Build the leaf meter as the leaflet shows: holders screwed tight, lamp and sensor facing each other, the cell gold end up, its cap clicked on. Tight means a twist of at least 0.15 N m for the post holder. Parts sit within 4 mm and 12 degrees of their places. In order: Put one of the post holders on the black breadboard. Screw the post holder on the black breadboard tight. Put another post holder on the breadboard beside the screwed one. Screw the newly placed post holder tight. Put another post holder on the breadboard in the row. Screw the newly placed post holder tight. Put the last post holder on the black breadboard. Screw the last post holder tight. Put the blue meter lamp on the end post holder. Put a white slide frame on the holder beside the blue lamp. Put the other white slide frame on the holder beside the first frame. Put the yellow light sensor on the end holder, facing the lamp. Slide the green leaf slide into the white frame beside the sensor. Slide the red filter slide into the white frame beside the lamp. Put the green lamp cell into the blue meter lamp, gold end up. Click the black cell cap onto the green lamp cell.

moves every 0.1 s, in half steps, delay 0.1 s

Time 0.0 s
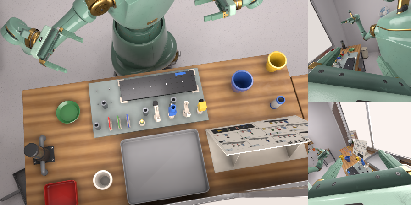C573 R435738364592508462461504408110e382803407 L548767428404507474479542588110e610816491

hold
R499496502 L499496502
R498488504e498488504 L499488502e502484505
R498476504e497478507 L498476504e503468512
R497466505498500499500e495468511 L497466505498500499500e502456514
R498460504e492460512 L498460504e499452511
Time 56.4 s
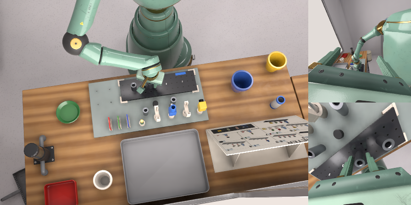C573 R498830374499600501400499503037e432747383 L577711421405507469475542587110e631749497

R500498500500384500500
R500500500500384500500
R500500500501384498500
R500498500501392498500
R499498502500434500500
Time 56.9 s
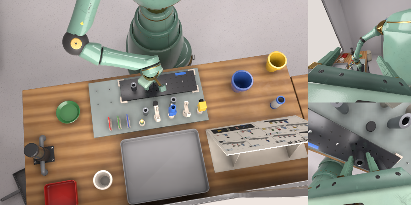C573 R498830374499600501453500412037e432746383 L577711421405507469475542587110e631749497

R499500502500476500500
hold
hold
R500500500500502500463
hold
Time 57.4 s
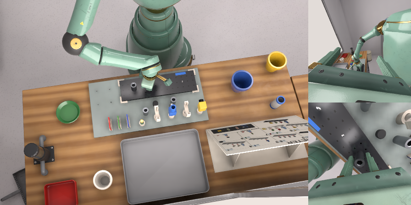C573 R498830374499600501471500404037e432746383 L577711421405507469475542587110e631749497

hold
hold
R500498500500508500500
R500498500500550500500
R500498500500594500500
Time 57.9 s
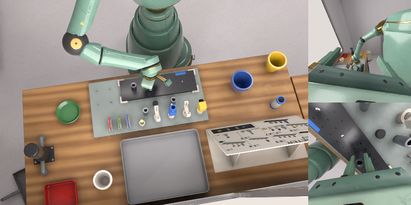C573 R498830374499600501463500407024e432746383 L577711421405507469475542587110e631749497

R500498500500612500500e501498498
R500498500499616502500
R500498500499616502500
R500498500499616502500
R500498500499618502500
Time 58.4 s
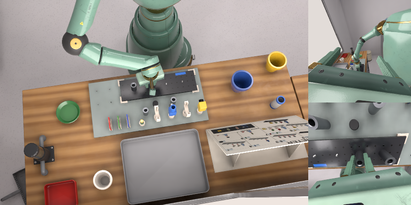C573 R498830374499600501401499488024e432747383 L576711421405507469475542587110e631749497

R500498500499618502500
R500498500499616502500
R499498502499616502500
R499500502499616502500
R500500500501616503500
